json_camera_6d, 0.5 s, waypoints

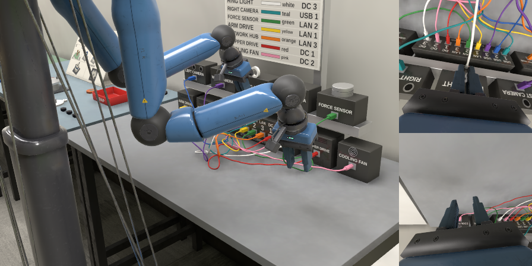R 251 76 1157, 24 75 61, -83 -17 52, 34. L 155 -132 1536, 37 72 59, -64 -26 72, 11. Base. Camera 654, -5 -93 -38
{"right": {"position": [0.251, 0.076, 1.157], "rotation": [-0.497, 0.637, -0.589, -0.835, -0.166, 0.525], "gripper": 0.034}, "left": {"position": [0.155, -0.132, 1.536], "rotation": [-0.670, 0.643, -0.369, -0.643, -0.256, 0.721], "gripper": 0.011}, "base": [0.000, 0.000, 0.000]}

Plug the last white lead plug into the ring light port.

{"right": {"position": [0.251, 0.075, 1.157], "rotation": [-0.497, 0.638, -0.589, -0.835, -0.166, 0.525], "gripper": 0.034}, "left": {"position": [0.157, -0.134, 1.537], "rotation": [-0.669, 0.645, -0.368, -0.643, -0.256, 0.722], "gripper": 0.000}, "base": [0.000, 0.000, -0.001]}
